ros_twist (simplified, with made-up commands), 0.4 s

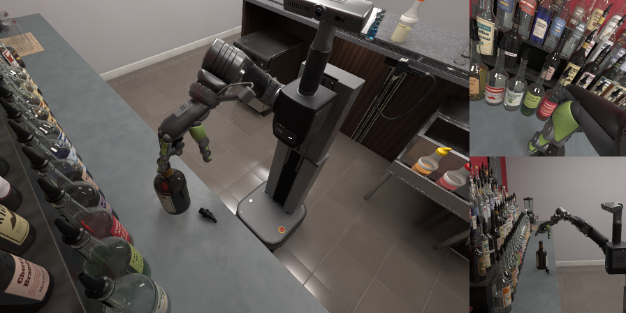R 595 48 276, 20 29 -93, 95 -28 12, 59, tips 16 -1 114, 18 97 110, 6 50 72, -13 46 66, -25 43 60. Camera 723 324 650, -45 -45 -77, -73 68 3

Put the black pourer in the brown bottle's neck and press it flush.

twist: {linear: {x: -0.030, y: 0.020, z: -0.047}, angular: {x: -0.21, y: 0.03, z: 0.16}}
gripper: {position: 0.043}
thumb: {thumb_x: 0.000, thumb_y: 0.027, thumb_z: -0.001}
index: {index_x: -0.003, index_y: -0.034, index_z: 0.009}
middle: {middle_x: 0.000, middle_y: 0.000, middle_z: 0.000}
ring: {ring_x: 0.001, ring_y: 0.001, ring_z: -0.003}
little: {little_x: 0.000, little_y: 0.001, little_z: -0.003}
